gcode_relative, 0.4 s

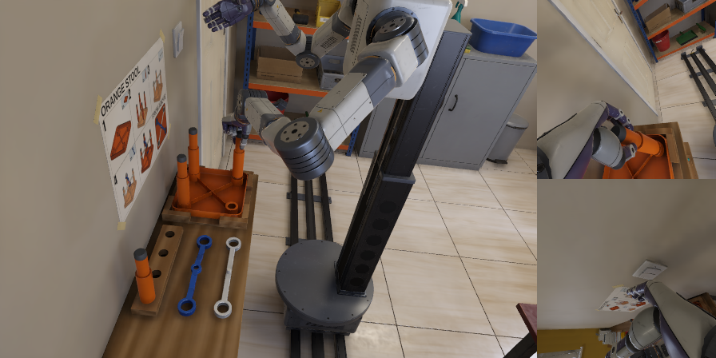R 506 -66 544, -3 99 14, 90 8 -43, 96, tips 15 -12 123, 21 106 124, 4 106 125, -13 107 122, -28 104 102. L 426 74 182, -1 1 -100, -46 89 1, 19, tips 15 -30 123, 24 -64 125, 6 -64 124, -10 -40 59, -21 -40 54. Base. Camera 347 1073 839, -2 -78 -62, -99 -5 10

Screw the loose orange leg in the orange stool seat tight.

T2 G91 G1 X0.5 Y0.3 Z-0.7 A0.1 B-0.4 C-34.6 S3.6
T2 M100 (thumb) -0.8 6.1 2.7
T2 M100 (index) 0.4 -3.2 1.9
T2 M100 (middle) 0.1 -2.6 1.4
T2 M100 (ring) 0.1 -1.3 -2.3
T2 M100 (little) -0.5 -1.4 -2.4
